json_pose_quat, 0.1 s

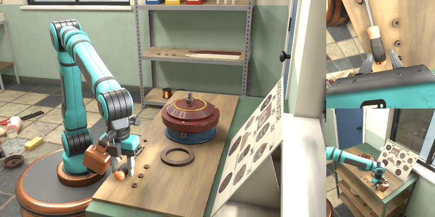R 515 -541 36, 0 0 -100, 99 -12 0, 45. Base. Camera 832 -1323 620, -21 89 -41, 98 21 -4
{"arm": {"position": [0.515, -0.541, 0.036], "rotation": [0.000, 0.748, 0.664, 0.003], "gripper": 0.045}, "base": [0.000, 0.000, 0.000]}

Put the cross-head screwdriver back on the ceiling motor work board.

{"arm": {"position": [0.514, -0.541, 0.066]}}
